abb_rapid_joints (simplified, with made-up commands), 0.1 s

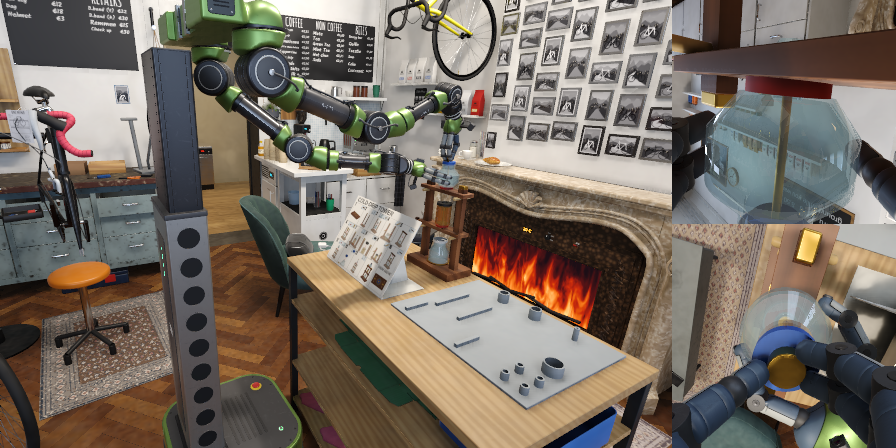R joints 1 63 52 12 -76 162, 833 -218 464, 1 -1 -100, -96 -30 -1, 18, tips 0 -18 145, 12 16 146, -12 17 147. L joints -30 46 42 -72 -24 -23, 832 -217 383, 65 -73 -21, 75 67 0, 80, tips 0 48 145, 12 -49 146, -12 -48 146. Torso joints 796. Base. Camera -317 -1230 657, 51 80 -31, 85 -53 2
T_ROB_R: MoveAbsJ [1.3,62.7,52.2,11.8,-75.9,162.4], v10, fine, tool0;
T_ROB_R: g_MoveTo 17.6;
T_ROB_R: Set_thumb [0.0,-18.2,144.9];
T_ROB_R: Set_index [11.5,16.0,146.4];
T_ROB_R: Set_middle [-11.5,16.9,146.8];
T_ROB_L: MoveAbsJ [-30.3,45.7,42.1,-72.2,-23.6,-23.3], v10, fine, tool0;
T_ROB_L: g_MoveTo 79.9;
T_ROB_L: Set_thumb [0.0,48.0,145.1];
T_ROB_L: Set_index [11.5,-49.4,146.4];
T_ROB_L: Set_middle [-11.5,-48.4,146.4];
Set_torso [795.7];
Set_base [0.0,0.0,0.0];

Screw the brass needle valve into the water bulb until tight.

T_ROB_R: MoveAbsJ [2.1,63.6,50.3,17.7,-76.9,153.1], v300, fine, tool0;
T_ROB_R: g_MoveTo 21.7;
T_ROB_R: Set_thumb [0.0,-21.2,145.0];
T_ROB_R: Set_index [11.5,19.0,146.4];
T_ROB_R: Set_middle [-11.5,19.9,146.8];
T_ROB_L: MoveAbsJ [-30.3,45.9,41.8,-72.5,-23.6,-22.9], v20, fine, tool0;
T_ROB_L: g_MoveTo 65.2;
T_ROB_L: Set_thumb [0.0,26.6,143.1];
T_ROB_L: Set_index [11.5,-29.7,145.3];
T_ROB_L: Set_middle [-11.5,-29.7,145.4];
